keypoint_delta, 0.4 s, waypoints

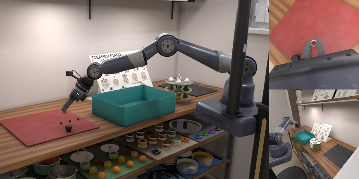R -306 459 1370, -62 78 -5, -8 0 100, 16. Base. Camera 543, 1 26 97, 100 -3 0

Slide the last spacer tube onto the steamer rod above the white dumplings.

R607436576499500521503500490 B500500500
